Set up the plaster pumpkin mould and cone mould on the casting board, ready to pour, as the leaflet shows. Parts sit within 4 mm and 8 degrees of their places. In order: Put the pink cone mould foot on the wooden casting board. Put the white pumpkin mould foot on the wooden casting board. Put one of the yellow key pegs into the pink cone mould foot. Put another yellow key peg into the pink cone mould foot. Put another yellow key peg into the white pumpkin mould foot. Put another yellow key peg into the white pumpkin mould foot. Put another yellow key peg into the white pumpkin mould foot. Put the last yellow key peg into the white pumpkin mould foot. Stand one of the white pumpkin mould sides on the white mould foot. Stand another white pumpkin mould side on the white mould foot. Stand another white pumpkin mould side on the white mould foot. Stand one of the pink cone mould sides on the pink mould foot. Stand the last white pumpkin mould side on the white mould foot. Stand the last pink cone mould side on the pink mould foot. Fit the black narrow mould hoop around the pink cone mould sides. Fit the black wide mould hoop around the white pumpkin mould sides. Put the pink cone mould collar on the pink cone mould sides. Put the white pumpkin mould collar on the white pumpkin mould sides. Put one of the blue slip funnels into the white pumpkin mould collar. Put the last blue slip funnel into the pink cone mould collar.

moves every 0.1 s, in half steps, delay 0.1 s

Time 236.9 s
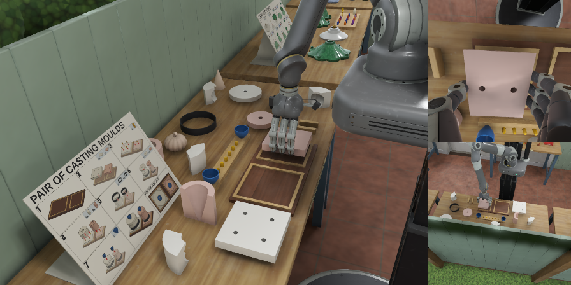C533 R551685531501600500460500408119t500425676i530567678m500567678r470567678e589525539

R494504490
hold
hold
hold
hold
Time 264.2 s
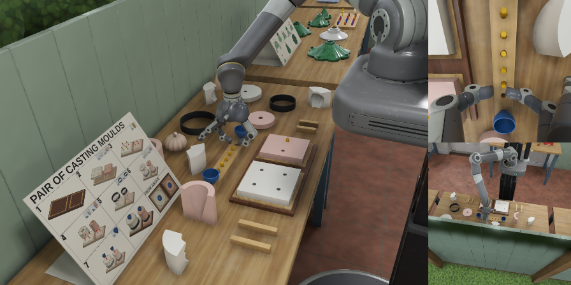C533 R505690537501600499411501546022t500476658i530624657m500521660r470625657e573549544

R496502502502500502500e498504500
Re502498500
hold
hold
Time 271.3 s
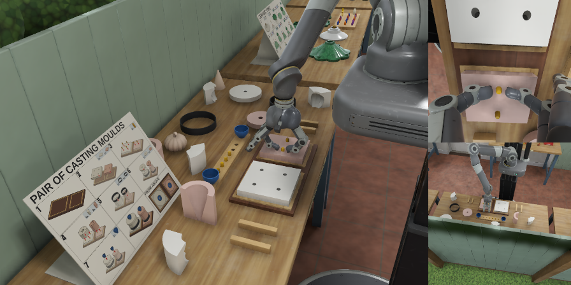C533 R547689523500600500408500540023t500475657i530614666m500521660r470613667e598539544

R494468500i500505496
R472466497500504500500i500510491r500506495
R446474494500510500500i500509492
R416490496500514500500i500505496e454516504
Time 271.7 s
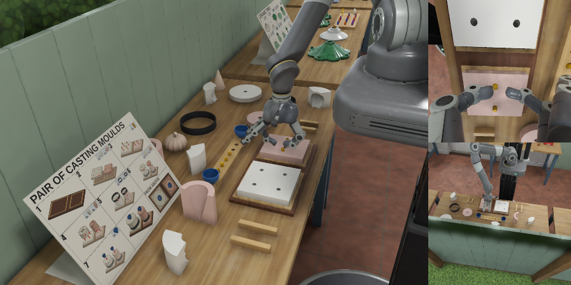C533 R541683523500600500410500543022t500476657i530621660m500521660r470624658e595534543

R396504503500518500500i500504496e440536507
R387514511500520500500i500502498e426546505
R387522517500520500500e428550503
R395524521500518502500e434550499
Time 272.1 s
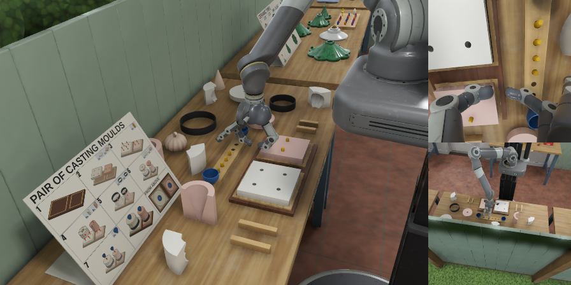C533 R517685525501600500417501556022t500476657i530625657m500521660r470624657e580543544

R409524526502516502500e446548498
R435518523502510502500e460536496
R459512514502506502500
R482506509
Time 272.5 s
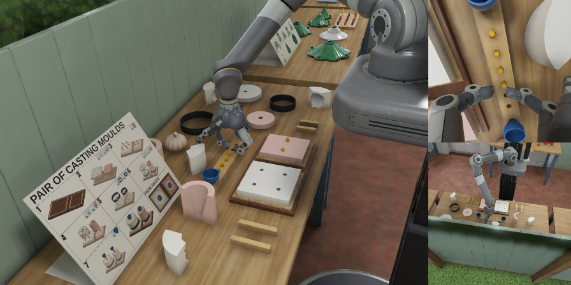C533 R502689529501600500422500563022t500476657i530625657m500521660r470624657e571550543

hold
hold
hold
hold
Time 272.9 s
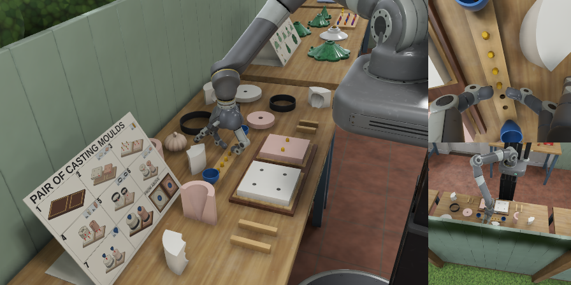C533 R501690530500600501423499564022t500476657i530625657m500521660r470624657e570551543

hold
hold
R500510500498500500500
R500520500
R500522500
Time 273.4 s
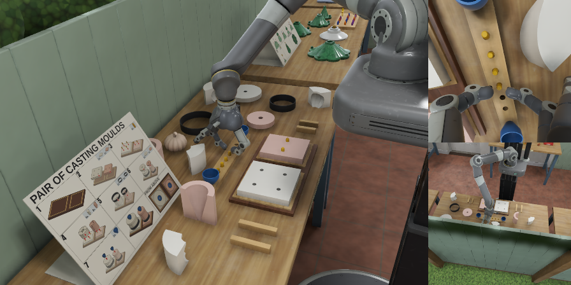C533 R501692530500600500423500563022t500476657i530625657m500521660r470624657e570553543

R500516500
R500510500
hold
hold
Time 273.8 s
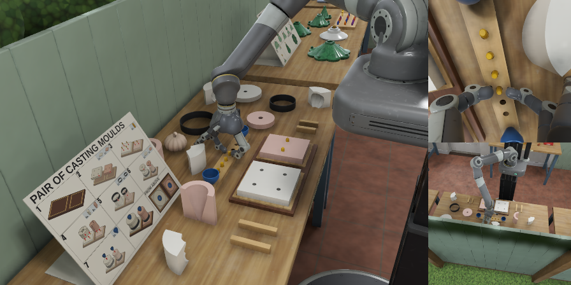C533 R501695530500600500423500564022t500476657i530625657m500521660r470624657e569555543

hold
R502500500t500505500m500495500
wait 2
Rt500503500m500495500
Rt500503500m500495500
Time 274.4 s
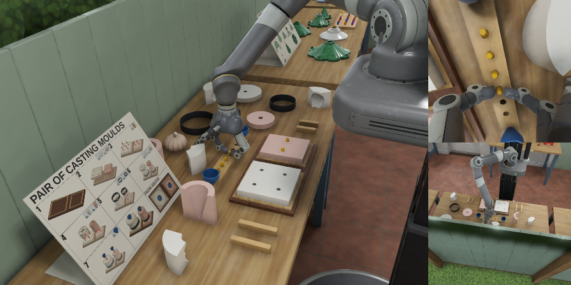C533 R501695530500600500423500564013t500481657i530625657m500517660r470624657e569555543

Rt500503500m500495500
Rt500499500m500499500
Rt500501499i500498502m500497498r500499501
Rt500503498i500493506m500495497r500495504
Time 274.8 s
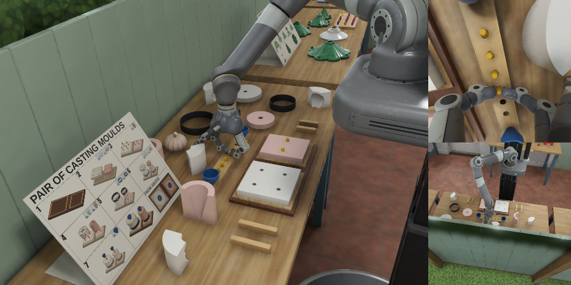C533 R501695530500600500423500564009t500482658i530625657m500514660r470624657e569555543

Rt500504497i500493506m500494496r500491508
R500498500i500492506
R500478500t500505498i500492506m500493497r500492506
R500454500i500492506r500492506
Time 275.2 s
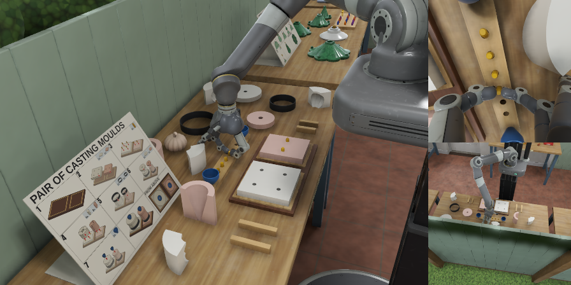C533 R501694530500600500423500564007t500482657i530616664m500513659r470616664e569553543

R500426500i500492505r500492505e522450499
R500410498i500492505r500493504e524438495
R500424500i500492505e516446493
R500448500i500492505r500494503e512466495
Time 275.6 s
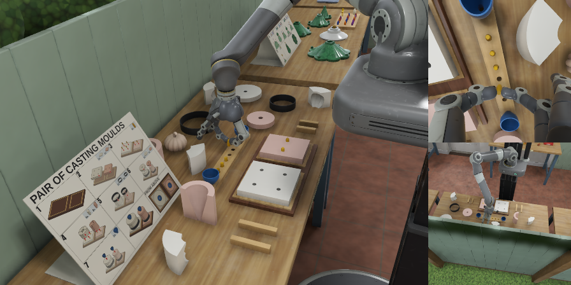C533 R501680530499600500423499564007t500483657i530607670m500513659r470607670e573544543

R498476500r500493504
R500494500r500493504
R500500500
hold
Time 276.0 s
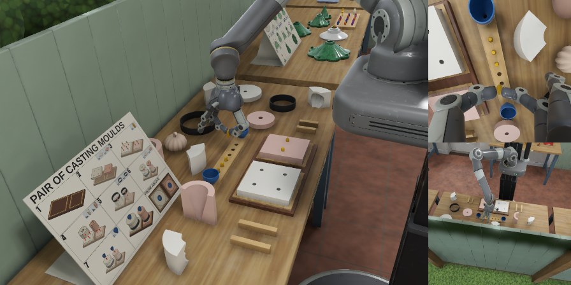C533 R501673530500600500423500564007t500483657i530600675m500513659r470599675e575539542

B500500499
B496500492
B490500478
R504498500 B483501462
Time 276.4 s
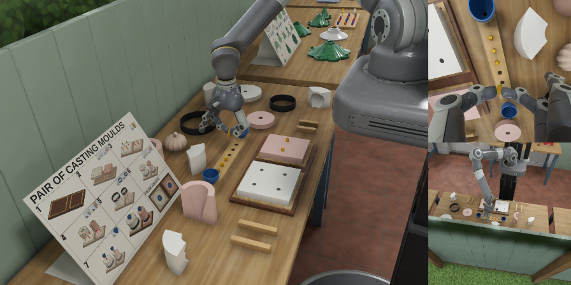C533 R505673532500600500425500566007t500483657i530600675m500513659r470598675e579539542

R506498502500500500500 B477501449
B472501440
B470502433
B468502429
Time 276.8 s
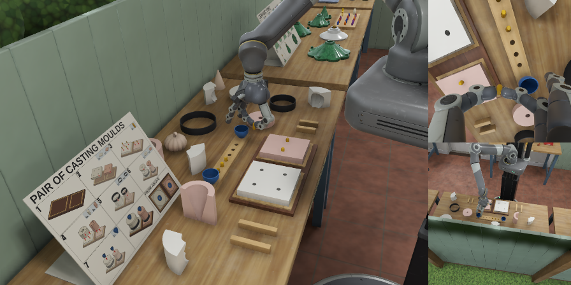C533 R533673543500600500438500578007t500483657i530600675m500513659r470598675e607539539

B469502433
B471502438
B475501446
B480501458
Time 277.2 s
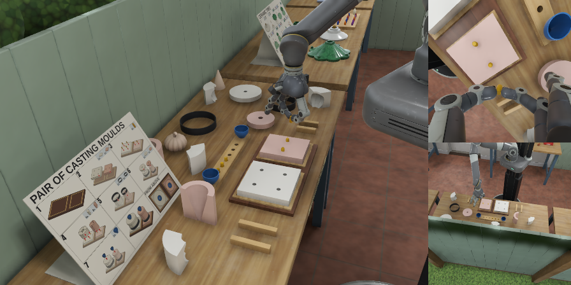C533 R564673549500600500454500589007t500483657i530600675m500513659r470598675e636539531

B487501471
R498500500 B494500486
R494500500
hold
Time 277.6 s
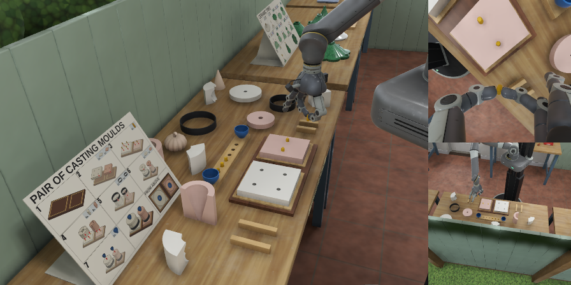C533 R572673549500600500459500591007t500483657i530600675m500513659r470598675e644539527

hold
hold
R502500500
hold
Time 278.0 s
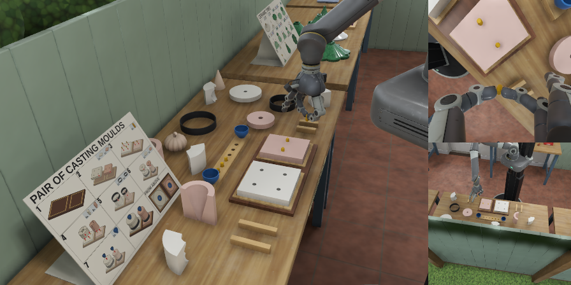C533 R572673549500600500459500591007t500483657i530600675m500513659r470598675e643539527

hold
hold
R493492482500492500500
R482484459500482500500
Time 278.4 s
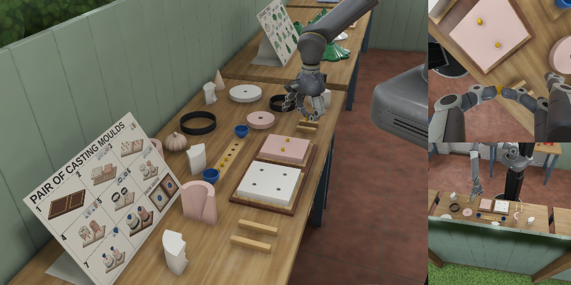C533 R572672548500600500456500590007t500483657i530600675m500513659r470598675e643538527

R467486430500460500500
R456492408500440500500e462484502
R451498396500430500500e450488504
R449502392500426500500e438490503
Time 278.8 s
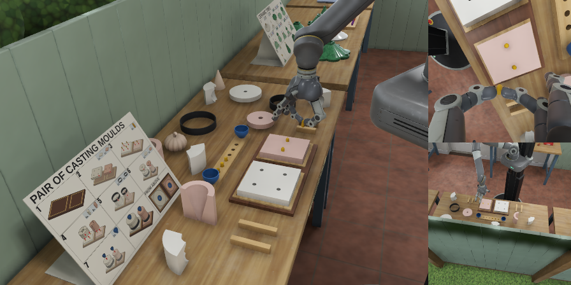C533 R563670529500600500424500565007t500483657i530600675m500513659r470598675e635534528

R449504392500426498500e426492503
R449506392500428498500e422498502
R449512392498428500500
R451516392498426500500
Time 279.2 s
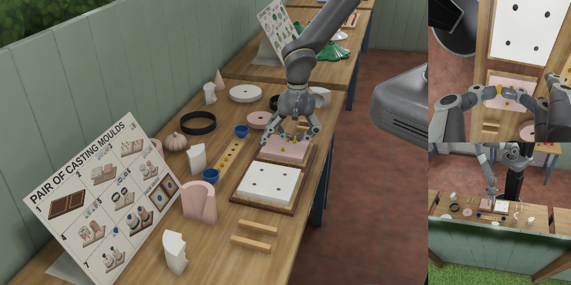C533 R551672505500600500401500514007t500483657i530600675m500513659r470598675e618534528

R451518392500426500500
R451522394500428500500e398520487
R453528400498432500500
R458534410498438500500
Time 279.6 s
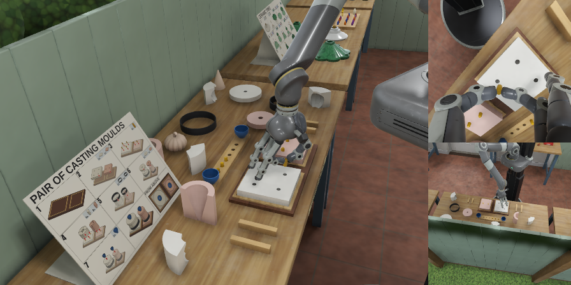C533 R540677482501600500409501459007t500483657i530600675m500513659r470598675e594538525

R471536437500456502500
R484534461500478502500
R495520486498492502500
hold
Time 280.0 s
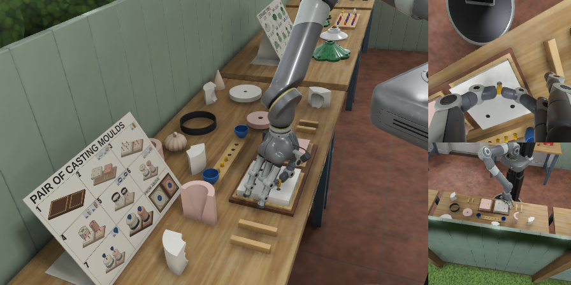C533 R536684472500600500420500440007t500483657i530600675m500513659r470598675e582543521

R500498502500500500500
hold
R500500500
hold
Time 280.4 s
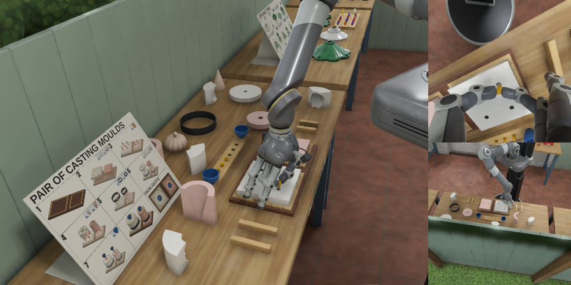C533 R536684472500600500420500440007t500483657i530600675m500513659r470598675e582543521

hold
hold
hold
R500504502
R502506504
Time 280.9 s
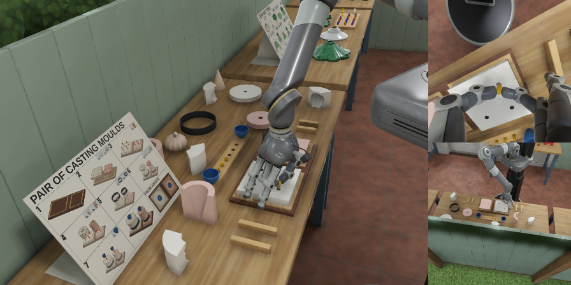C533 R536684472500600500420500440007t500483657i530600675m500513659r470598675e582543521

R502508504
R500510504
R500510502
R500508500
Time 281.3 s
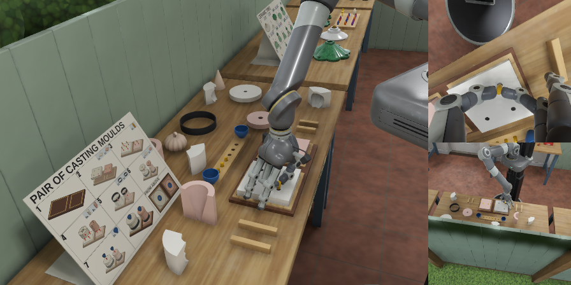C533 R536686473500600500420500440007t500483657i530600675m500513659r470598675e582545522

R500510498
R500510500
R500510500
R500508500e500512502
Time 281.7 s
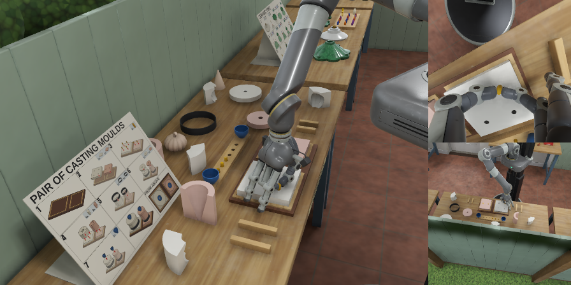C533 R536688473500600500420500440007t500483657i530600675m500513659r470598675e581546522

R500506500e504510504
hold
hold
hold
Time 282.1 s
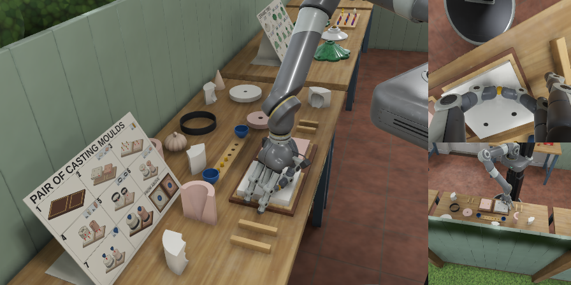C533 R536689473500600500420500440007t500483657i530600675m500513659r470598675e582548522

Rt500502499m500497499
R500502500t500500499m500499500
Rt500498500m500501500
Rt500497500m500503500
Rt500496500m500504500
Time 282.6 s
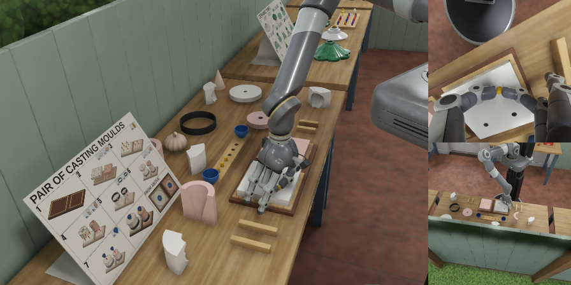C533 R536689472500600500420500440009t500481657i530600675m500514660r470598675e582548522

Rt500494500i500507496m500507500r500508496
Rt500496500i500514491m500508500r500516491
R500500500i500519487m500507500r500516490
R500498500i500516488r500511492
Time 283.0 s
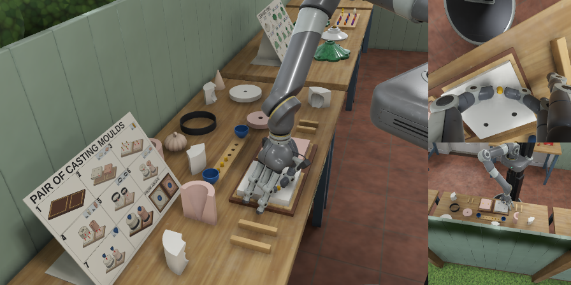C533 R536689473500600500420500440021t500477657i530609669m500521660r470609669e582548522

R500484502i500511491m500500501r500505496
R496468504500502500500i500507494r500506495
R477464517500504502500m500498500r500505496
R454468534498508502500r500506495
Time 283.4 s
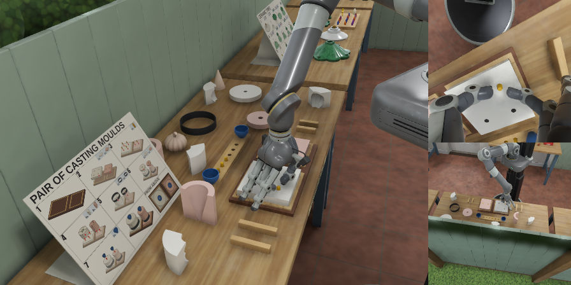C533 R535685473500600500420500441024t500476657i530623658m500523660r470614666e583543522

R430474551498512504500e508496502
R415480562496514504500e506506504
R409486568496516504500e498520504
R405492570498516506500r500505496
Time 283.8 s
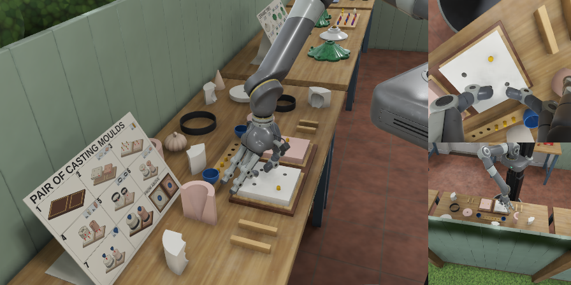C533 R522680483497600498415497447023t500476657i530624657m500522660r470615665e584543522

R405502568498516508500
R407512566498518508500r500505496
R419528560498516506500r500505496e474556495
R432540549500512506500r500505496e478562495
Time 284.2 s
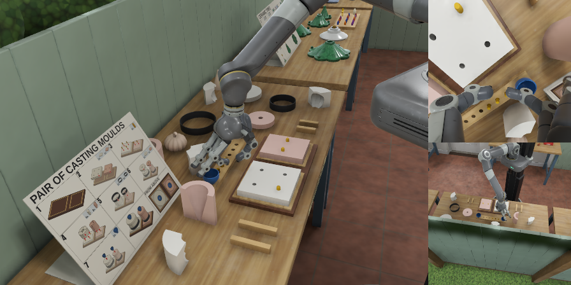C533 R498681500493600496409492460023t500476657i530624657m500522660r470619662e578554521

R459542530500508506500r500505495e482552495
R483536513500504504500
R498520504502502502500r500504496
R500506502
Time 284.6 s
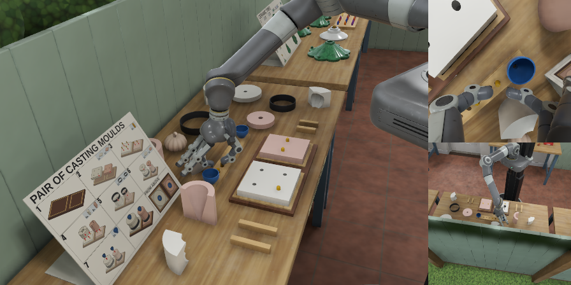C533 R490689506491599495407490465023t500476657i530624657m500522660r470620661e576562520

Rr500505496
Rr500505496
hold
Rr500501499
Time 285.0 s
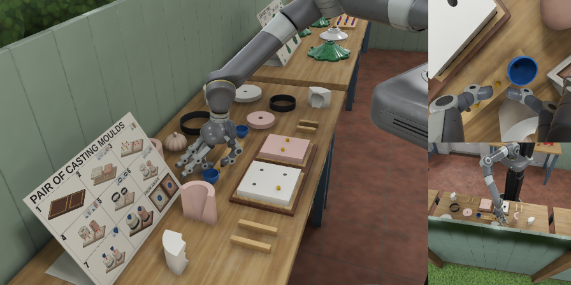C533 R490689506490599496407489465023t500476657i530624657m500522660r470624658e576562520

Rr500501499
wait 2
R500510498
R502520498
R502522498
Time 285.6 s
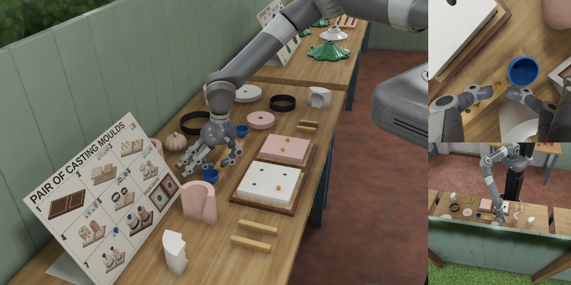C533 R490691506490599496407490465023t500476657i530624657m500522660r470623658e575562520

R500516498
hold
R500502500
hold
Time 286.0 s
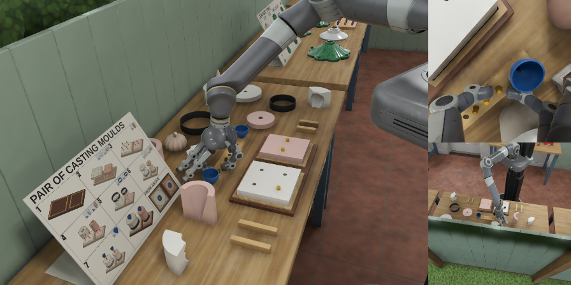C533 R491694505490599496407489465023t500476657i530624657m500522660r470623658e574565520

hold
R500502500t500504500m500496500
R500504500m500495500
Rt500504500m500495500
Rt500504500m500495500
Rm500495500
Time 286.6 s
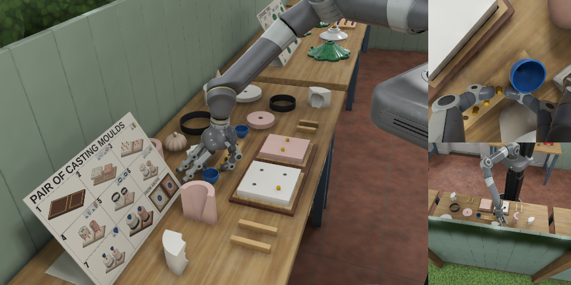C533 R490695505490599496407489465014t500480657i530624657m500517660r470623658e574565520

Rt500503500m500495500
Rt500504500m500495500
Rt500500499m500499499r500501499
Rt500501498i500496503m500496497r500499501
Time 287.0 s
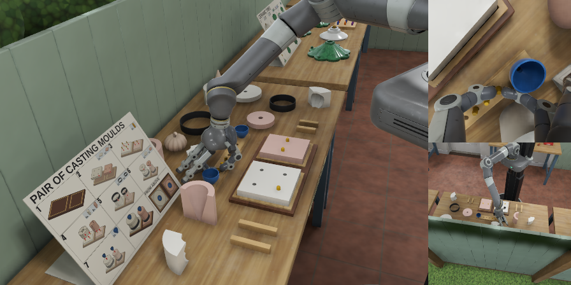C533 R490694505490599496407489465008t500482658i530624657m500513661r470623658e574565520

Rt500503497i500493506m500493495r500495505
R500498500i500492506r500491507
R500486500t500504498i500492506m500493497r500492507
R502474500t500504499i500492506r500492506
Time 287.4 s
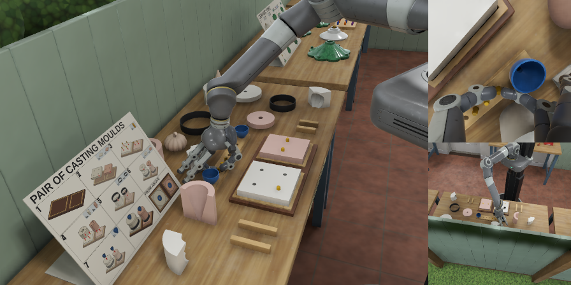C533 R490694505490599496407489465007t500482657i530618662m500512659r470618663e574565520

R510468496i500492505r500492505
R523464489500500498500i500492505r500495503
R539450480500500496500t500505498i500492505m500493497e526456511
R553440470502500494500i500492505r500504498
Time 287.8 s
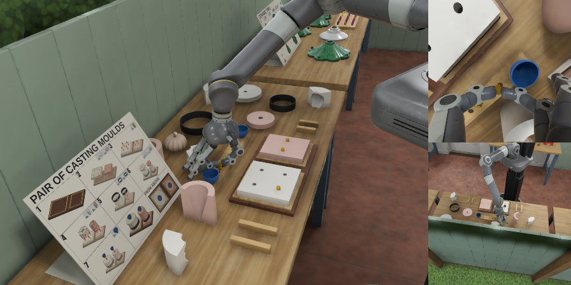C533 R493688504490599497407490465007t500482657i530608669m500512659r470604673e576559521

R558442467502500494500i500492504
R556452465500500494500i500492504
R548466462500500494500
R544478464500500494500i500496502r500499500e512472499
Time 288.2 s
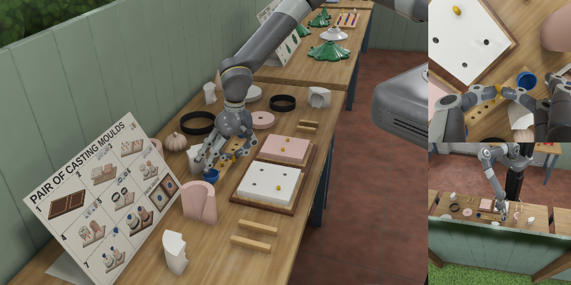C533 R506675496494600498407494465006t500483657i530598675m500512660r470607671e584543522

R538492464500500494500e504486498
R534500464r500497501e500492498
R528512463500500496500m500492496r500495503
R524522463500500496500r500494503
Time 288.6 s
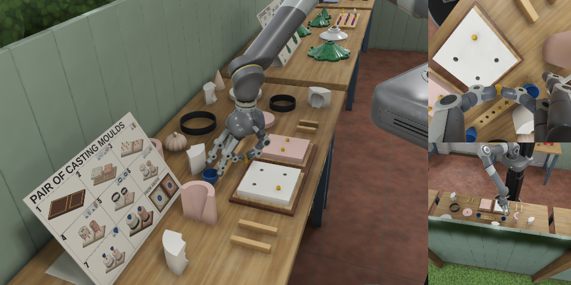C533 R514673488497600499406497465006t500483657i530595676m500512660r470605672e584540521

R520532465500500494500r500494503
R515538471
R509538478r500496502
R505534486500498498500
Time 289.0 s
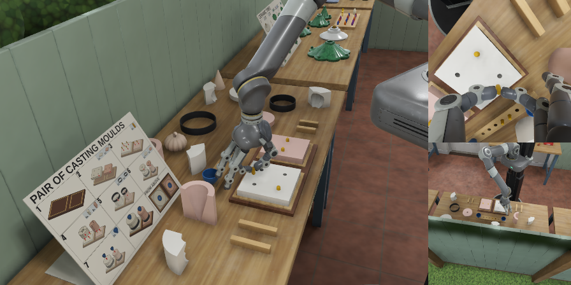C533 R518679482500600499406500465006t500483657i530595676m500512660r470599675e580543520

R502520494
hold
hold
hold
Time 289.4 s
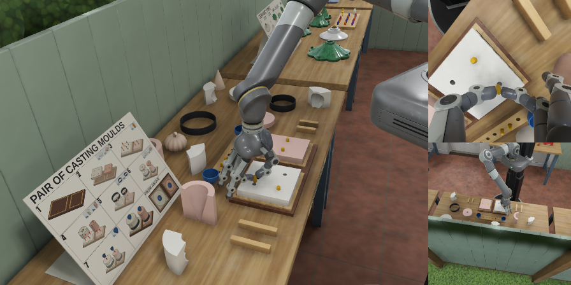C533 R518684480501600500407501464006t500483657i530595676m500512660r470596676e578547520

hold
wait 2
R500500500
R496504498
R494506496
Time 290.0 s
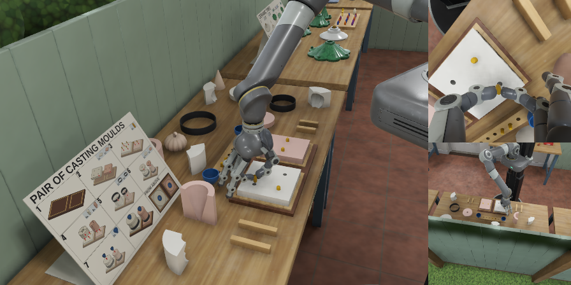C533 R519684480501600499407500464006t500483657i530595676m500512660r470596676e578547520

R496508496
R498510498e500512502
R500510500e500514502
R500510500
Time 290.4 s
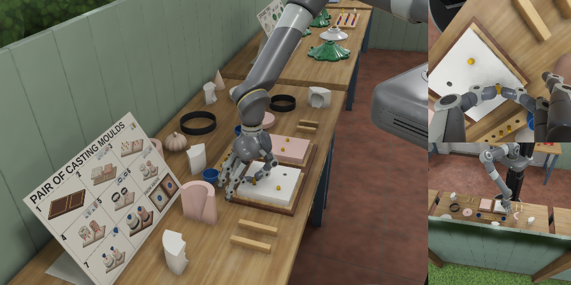C533 R518686479501600499407501464006t500483657i530595676m500512660r470596676e577549520

R500510500
R502512500
hold
hold
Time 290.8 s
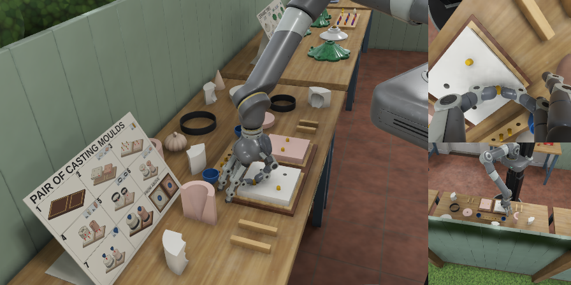C533 R518689480501600499407500464006t500483657i530595676m500512660r470596676e576551520

R500500500
hold
Rm500493497r500499500
Rt500502499m500497498
R500502500t500499500m500501500r500501500
